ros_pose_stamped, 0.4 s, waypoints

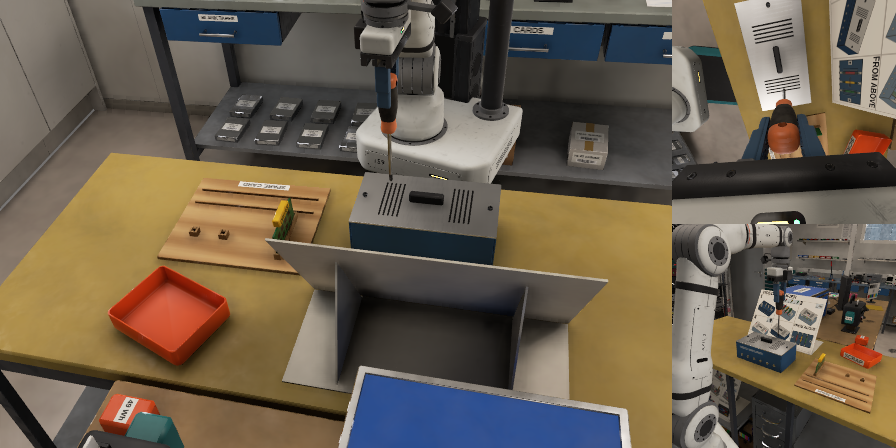R 510 152 1187, 1 0 -100, 98 18 1, 31. Camera 1295 542 1712, -62 -40 -67, -49 87 -7
pose: {position: {x: 0.5097, y: 0.1522, z: 1.1867}, orientation: {x: 0.642, y: 0.767, z: 0.004, w: 0.003}}
gripper: {position: 0.0309}

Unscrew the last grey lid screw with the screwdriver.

pose: {position: {x: 0.4973, y: 0.1980, z: 1.1860}, orientation: {x: 0.920, y: 0.391, z: 0.004, w: 0.001}}
gripper: {position: 0.0004}
